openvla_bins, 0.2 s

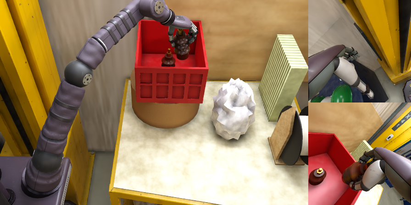R 116 -266 1367, 13 63 77, 90 -40 17, 61, tips 15 4 141, 22 79 141, 4 80 141, -13 71 136, -27 73 121. L -883 -233 1138, -1 68 73, -1 73 -68, 114, tips 15 24 137, 21 -109 141, 4 -109 141, -13 -110 136, -28 -111 118. Camera 2116, 1 -68 -73

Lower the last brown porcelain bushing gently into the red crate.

126 150 157 124 128 137 103 128 128 128 128 128 128 128 128 128 128 128 128 128 128 128 128 128 128 128 128 128 255 128 128 128 128 128 128 128 128 128 128 128 128 128 128 128
